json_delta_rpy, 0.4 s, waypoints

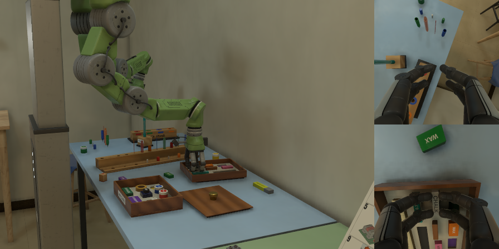R 424 -80 15, 1 0 -100, 13 99 0, 9, tips 18 -14 130, 18 11 131, -18 11 130, -18 -14 130. L 344 562 172, -31 -4 -95, -32 95 6, 11, tips 18 13 147, 18 -14 147, -18 -26 147, -18 28 147. Base. Camera -256 -1609 572, 38 90 -21, 92 -39 1

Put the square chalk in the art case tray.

{"right": {"position": {"x": 0.0, "y": 0.0, "z": -0.3}, "grip": 0.18, "thumb": {"thumb_x": 0.0, "thumb_y": -7.7, "thumb_z": 0.8}, "index": {"index_x": 0.0, "index_y": 8.4, "index_z": -0.1}, "middle": {"middle_x": 0.0, "middle_y": 8.4, "middle_z": -0.1}, "ring": {"ring_x": 0.0, "ring_y": -6.6, "ring_z": -0.1}}, "left": {"position": {"x": 0.2, "y": 0.0, "z": -0.1}, "thumb": {"thumb_x": 0.0, "thumb_y": -0.7, "thumb_z": 0.4}, "index": {"index_x": 0.0, "index_y": 0.2, "index_z": -0.1}, "middle": {"middle_x": 0.0, "middle_y": -0.1, "middle_z": -0.1}, "ring": {"ring_x": 0.0, "ring_y": -0.5, "ring_z": 0.6}}}
